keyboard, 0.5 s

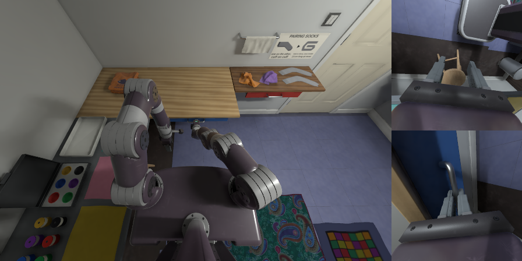R 7 930 622, 0 54 84, 1 84 -54, 12. L -171 795 341, 0 99 -16, 0 -16 -99, 54. Base. Head 0 60. Camera 1639, 0 87 50, 100 0 0

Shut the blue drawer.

R> a1 f2 s3 x12
